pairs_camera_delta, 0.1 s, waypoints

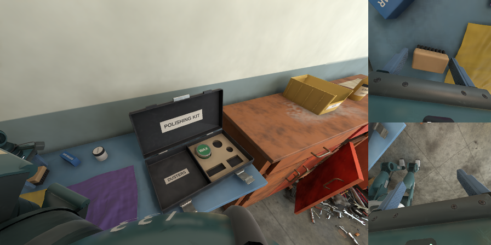R 405 123 229, 0 75 66, 100 6 -7, 110. L -589 209 530, 1 75 66, 27 63 -73, 87. Base. Head 20 41. Camera 535, 0 -75 -66

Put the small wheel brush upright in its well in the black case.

R: position x=+0 y=-1 z=+1 rotation rx=+0.4 ry=-0.1 rz=+0.0 | L: position x=+0 y=+0 z=+0 grip=-29 | base forward=+0 left=+0 turn_left=+0.0 | head pan=-0.1 tilt=+0.0
